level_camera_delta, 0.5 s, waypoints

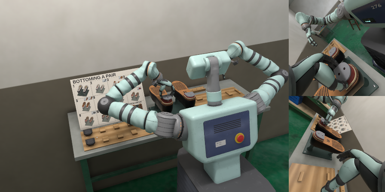R 396 685 1356, 0 100 0, -97 0 26, 81, tips 12 -10 103, 18 88 104, 3 89 105. L 98 723 1218, -1 100 0, -94 0 -34, 47, tips 13 -9 105, 18 -68 105, 3 -68 105. Base. Camera 913, -2 51 86, 100 4 0

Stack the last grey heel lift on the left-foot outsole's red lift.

R500500500t500500500m500500500 L499501501500500500486t501485499i500509499m500506499 B500500500
